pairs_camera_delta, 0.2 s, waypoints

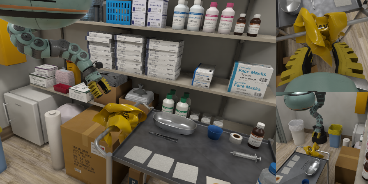R -162 3 848, 54 84 0, -49 31 -81, 41. Camera 1348, 6 -92 -39

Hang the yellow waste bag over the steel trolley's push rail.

position x=+46 y=-12 z=-16 rotation rx=-4.9 ry=+2.3 rz=-9.3 grip=-2
